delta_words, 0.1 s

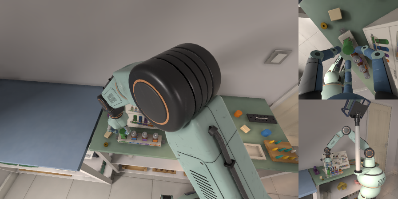R -142 637 305, 0 100 -1, 92 0 40, 42, tips 0 -29 147, 25 14 147, -25 14 147. Base. Camera 1562, 0 78 62, 100 0 0

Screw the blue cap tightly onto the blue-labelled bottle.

R right 42 up 10 away 1 ccw 7 open 8t500496500i503503500m496502500 B500500500
